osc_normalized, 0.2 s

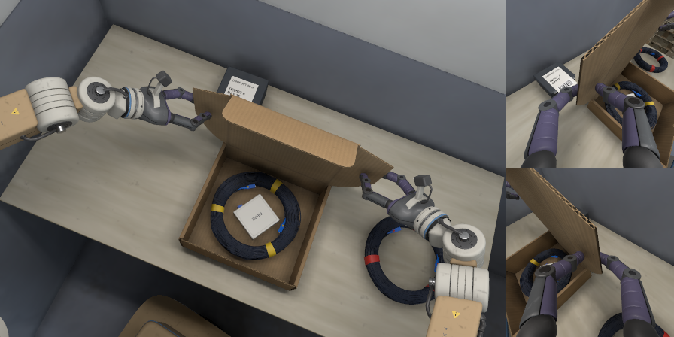R 674 -133 1045, 40 75 -53, 81 -55 -18, 16, tips 0 -16 146, 0 16 147. L 603 248 1045, 63 -57 -52, -57 -80 18, 16, tips 0 16 146, 0 -16 147. Base. Camera 253 -13 1864, 34 11 -93, 53 -85 9

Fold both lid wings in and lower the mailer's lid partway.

[0.000, 0.000, 0.000, 0.000, 0.000, 0.000, 0.89, 0.000, 0.018, 0.000, 0.000, -0.016, 0.000, 0.000, 0.000, 0.000, 0.000, 0.000, 0.000, 0.88, 0.000, -0.018, 0.000, 0.000, 0.016, 0.000, 0.000, 0.000, 0.000]
